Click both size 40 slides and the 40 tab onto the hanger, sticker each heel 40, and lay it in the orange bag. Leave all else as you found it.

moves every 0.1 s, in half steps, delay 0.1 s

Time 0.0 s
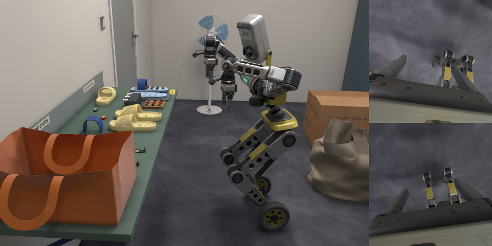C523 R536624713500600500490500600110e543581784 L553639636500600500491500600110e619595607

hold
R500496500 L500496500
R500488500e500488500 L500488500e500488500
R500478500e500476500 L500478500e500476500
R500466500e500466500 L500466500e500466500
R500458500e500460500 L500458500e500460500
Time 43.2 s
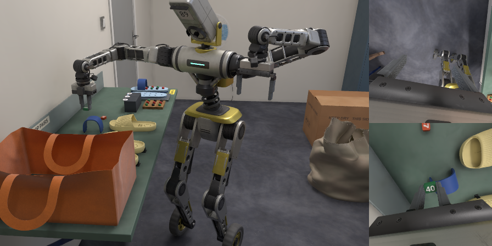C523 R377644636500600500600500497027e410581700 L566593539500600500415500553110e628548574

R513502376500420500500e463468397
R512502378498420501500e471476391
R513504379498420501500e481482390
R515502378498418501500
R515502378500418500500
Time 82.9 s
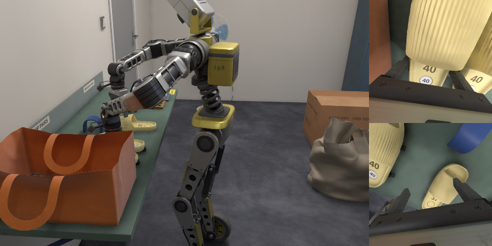C523 R422644627502600497436503577104e461576688 L430661551501600499508501600093e473573503

L498382501
L501382502
L501382502
L501384502
L498386501
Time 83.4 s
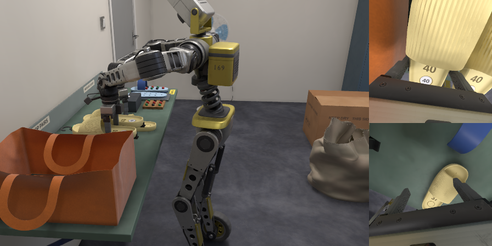C523 R422644627502600497436503577104e461576688 L430630551500600499508501600093e478550503

L498394501
L498414501
L500440500
L500468500
hold
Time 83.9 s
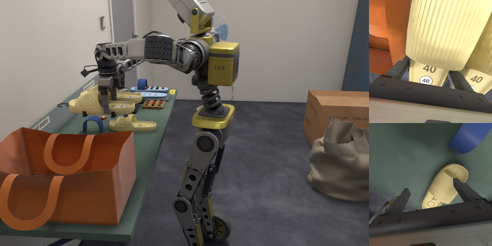C523 R422644627502600497436503577104e461576688 L430607551500600499508501600093e482543504

hold
L498500501503500501500
hold
hold
L494490469495498503500
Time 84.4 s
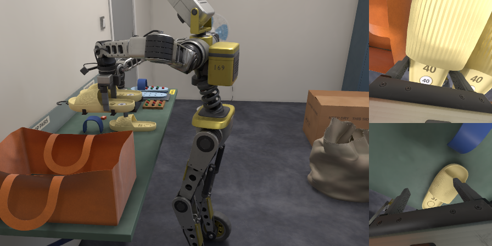C523 R422644627502600497436503577104e461576688 L430607551501600500508500600093e482543504

L489482435488498503500
L485474403481498502500
L481470383477498502500
L481466372474498501500
L480464370472498502500
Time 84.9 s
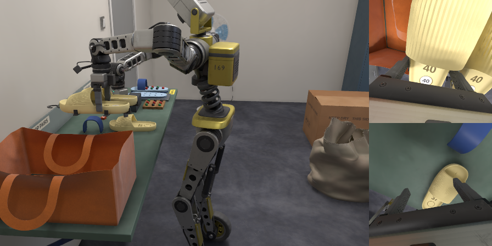C523 R422644627502600497436503577104e461576688 L426601529499599484506516599093e490534505

L480464370472498502500
L480464370473498504500
L480464370473498504500e503482510
L480464370470498503500
L480462370470498503500
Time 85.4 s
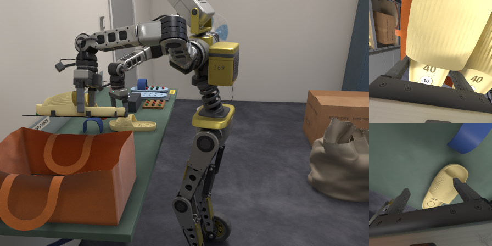C523 R422644627502600497436503577104e461576688 L421592493499591459504541591093e492530507

L480462370473498504500
L481464372473498504500
L480466379472498502500
L484470401479500501500
L489478430486500502500
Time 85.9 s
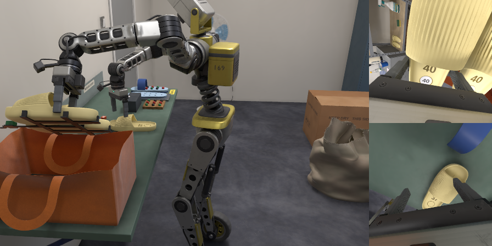C523 R422644627502600497436503577104e461576688 L416583459499578438501562578093e487532507

L493488463492500502500
L496496491496500502500
hold
hold
hold
